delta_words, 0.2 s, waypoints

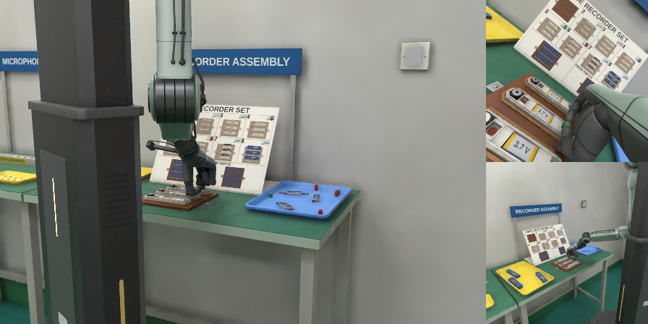R -135 378 1401, 3 100 6, 41 -7 91, 2, tips 22 41 128, 25 70 131, 8 53 80, -13 50 72. Base. Camera 399, 0 19 98, 100 -1 0

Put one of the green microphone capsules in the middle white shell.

R right 0 open 3t500497500i500502500m500500500r500500500 B500500500
